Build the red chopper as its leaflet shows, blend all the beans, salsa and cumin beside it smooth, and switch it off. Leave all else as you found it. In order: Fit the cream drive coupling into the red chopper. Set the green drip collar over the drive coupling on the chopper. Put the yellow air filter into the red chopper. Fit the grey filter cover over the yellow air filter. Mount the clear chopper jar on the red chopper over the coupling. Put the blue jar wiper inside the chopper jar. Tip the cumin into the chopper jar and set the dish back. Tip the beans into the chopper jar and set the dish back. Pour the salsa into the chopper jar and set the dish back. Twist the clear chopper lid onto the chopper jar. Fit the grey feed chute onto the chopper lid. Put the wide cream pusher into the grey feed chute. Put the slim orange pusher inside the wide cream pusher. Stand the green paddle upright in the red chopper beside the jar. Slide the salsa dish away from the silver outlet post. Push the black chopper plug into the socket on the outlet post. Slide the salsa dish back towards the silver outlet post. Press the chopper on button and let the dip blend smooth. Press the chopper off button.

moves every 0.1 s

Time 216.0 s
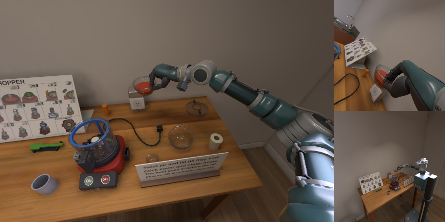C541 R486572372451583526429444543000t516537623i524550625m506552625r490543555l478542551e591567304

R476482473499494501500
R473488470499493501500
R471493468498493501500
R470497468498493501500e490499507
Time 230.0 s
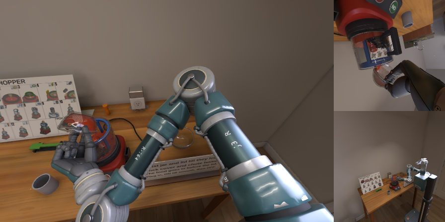C541 R441572312484457589412547507000t513537623i524547625m506553626r490543555l478542551e518544319

hold
hold
hold
hold
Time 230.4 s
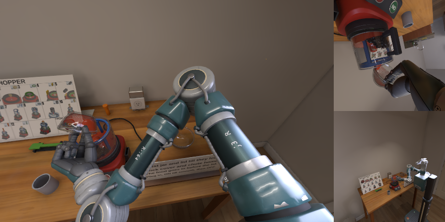C541 R441572312484457589412547507000t513537623i524547625m506553626r490543555l478542551e518544319

hold
hold
hold
hold
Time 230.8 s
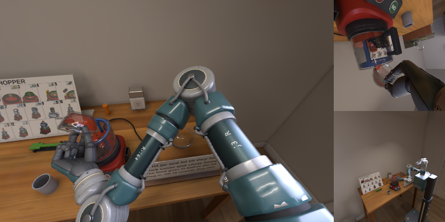C541 R441572312484457589412547507000t513537623i524547625m506553626r490543555l478542551e518544319

hold
hold
hold
Rt510549468
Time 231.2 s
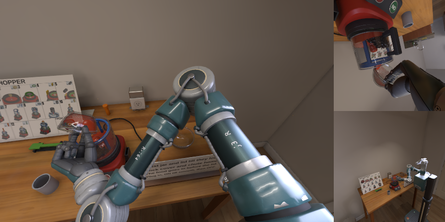C541 R441572312484457589412547507000t513537623i524547625m506553626r490543555l478542551e518544319

hold
hold
hold
hold
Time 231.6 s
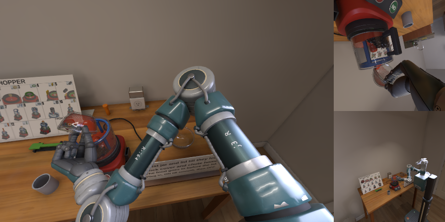C541 R441572312484457589412547507000t513537624i524547625m506553626r490543555l478542551e518544319

hold
hold
hold
hold
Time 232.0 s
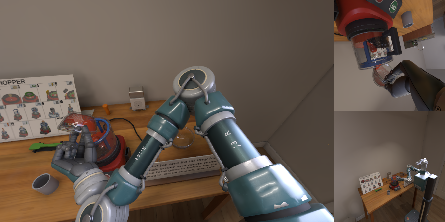C541 R441572312484457589412547507000t513537624i524547625m506553626r490543555l478542551e518544319

hold
hold
hold
hold
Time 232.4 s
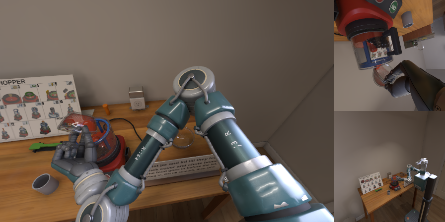C541 R441572312484457589412547507000t513537624i524547625m506553626r490543555l478542551e518544319

hold
hold
hold
hold
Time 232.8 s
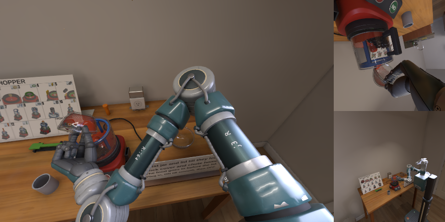C541 R441572312484457589412547507000t513537624i524547625m506553626r490543555l478542551e518544319

hold
hold
hold
hold
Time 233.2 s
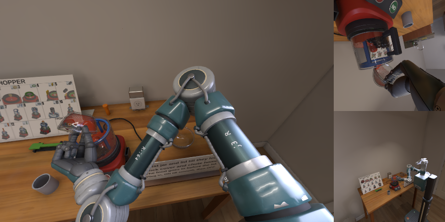C541 R441572312484457589412547507000t513537624i524547625m506553626r490543555l478542551e518544319

hold
hold
hold
hold
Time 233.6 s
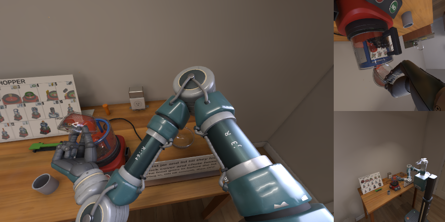C541 R441572312484457589412547507000t513537624i524547625m506553626r490543555l478542551e518544319

hold
hold
hold
hold
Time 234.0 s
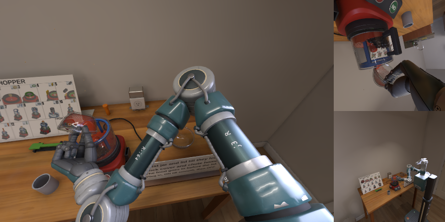C541 R441572312484457589412547507000t513537624i524547625m506553626r490543555l478542551e518544319

hold
hold
hold
hold
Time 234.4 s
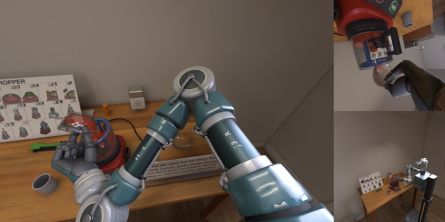C541 R441572312484457589412547507000t513537624i524547625m506553626r490543555l478542551e518544319

hold
hold
hold
hold
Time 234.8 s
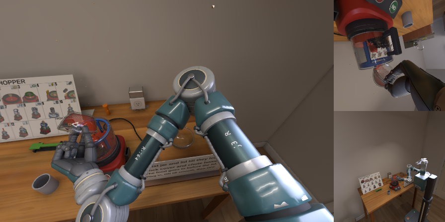C541 R441572312484457589412547507000t513537624i524547625m506553626r490543555l478542551e518544319

hold
hold
hold
hold
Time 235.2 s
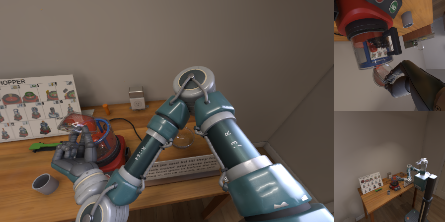C541 R441572312484457589412547507000t513537624i524547625m506553626r490543555l478542551e518544319

hold
hold
hold
hold
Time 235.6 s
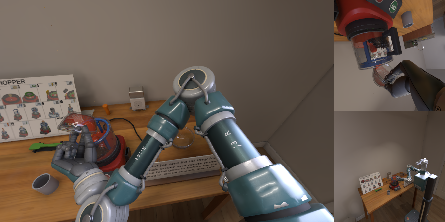C541 R441572312484457589412547507000t513537624i524547625m506553626r490543555l478542551e518544319

hold
hold
hold
hold
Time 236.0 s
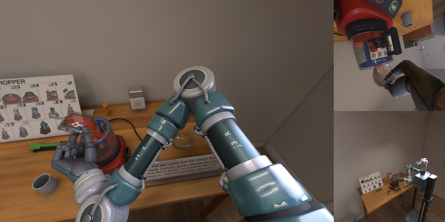C541 R441572312484457589412547507000t513537624i524547625m506553626r490543555l478542551e518544319

hold
hold
hold
hold
